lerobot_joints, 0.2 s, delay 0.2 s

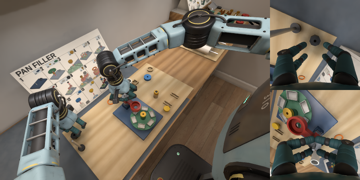R joints 87 -8 -104 56 -84 88 -157, 480 46 99, -9 -15 -98, 75 63 -17, 0, tips 19 -7 108, 19 7 108, -19 11 108, -19 -13 111. L joints 64 41 -71 70 -109 85 49, 561 287 55, -1 0 -100, 92 38 0, 41, tips 18 29 131, 19 -29 131, -19 -29 131, -19 29 131. Torso joints 713. Base. Camera 204 262 608, 43 -43 -79, -74 -67 -3
{"right_j1.pos": 87.2, "right_j2.pos": -7.5, "right_j3.pos": -103.8, "right_j4.pos": 55.7, "right_j5.pos": -84.0, "right_j6.pos": 87.7, "right_j7.pos": -157.4, "right_grip.pos": 0, "right_thumb_x.pos": 18.6, "right_thumb_y.pos": -7.1, "right_thumb_z.pos": 108.0, "right_index_x.pos": 18.6, "right_index_y.pos": 7.3, "right_index_z.pos": 107.8, "right_middle_x.pos": -18.6, "right_middle_y.pos": 11.0, "right_middle_z.pos": 108.2, "right_ring_x.pos": -18.6, "right_ring_y.pos": -12.6, "right_ring_z.pos": 110.8, "left_j1.pos": 64.4, "left_j2.pos": 40.9, "left_j3.pos": -71.0, "left_j4.pos": 69.7, "left_j5.pos": -108.6, "left_j6.pos": 85.2, "left_j7.pos": 49.1, "left_grip.pos": 37, "left_thumb_x.pos": 18.4, "left_thumb_y.pos": 28.8, "left_thumb_z.pos": 131.4, "left_index_x.pos": 18.6, "left_index_y.pos": -28.6, "left_index_z.pos": 130.5, "left_middle_x.pos": -18.6, "left_middle_y.pos": -29.1, "left_middle_z.pos": 130.9, "left_ring_x.pos": -18.6, "left_ring_y.pos": 28.8, "left_ring_z.pos": 130.9, "t1.pos": 713.0, "forward.pos": 0.0, "left.pos": 0.0, "turn_left.pos": 0.0}

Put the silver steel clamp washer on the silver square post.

{"right_j1.pos": 87.3, "right_j2.pos": -7.4, "right_j3.pos": -103.7, "right_j4.pos": 55.8, "right_j5.pos": -83.9, "right_j6.pos": 87.7, "right_j7.pos": -157.4, "right_grip.pos": 7, "right_thumb_x.pos": 18.6, "right_thumb_y.pos": -14.1, "right_thumb_z.pos": 108.5, "right_index_x.pos": 18.6, "right_index_y.pos": 13.3, "right_index_z.pos": 108.2, "right_middle_x.pos": -18.6, "right_middle_y.pos": 14.5, "right_middle_z.pos": 108.2, "right_ring_x.pos": -18.6, "right_ring_y.pos": -14.1, "right_ring_z.pos": 108.3, "left_j1.pos": 63.8, "left_j2.pos": 40.0, "left_j3.pos": -70.0, "left_j4.pos": 67.4, "left_j5.pos": -109.2, "left_j6.pos": 85.0, "left_j7.pos": 62.0, "left_grip.pos": 37, "left_thumb_x.pos": 18.4, "left_thumb_y.pos": 28.8, "left_thumb_z.pos": 131.4, "left_index_x.pos": 18.6, "left_index_y.pos": -29.1, "left_index_z.pos": 130.5, "left_middle_x.pos": -18.6, "left_middle_y.pos": -28.7, "left_middle_z.pos": 130.4, "left_ring_x.pos": -18.6, "left_ring_y.pos": 28.0, "left_ring_z.pos": 130.7, "t1.pos": 713.0, "forward.pos": 0.0, "left.pos": -0.1, "turn_left.pos": 0.0}
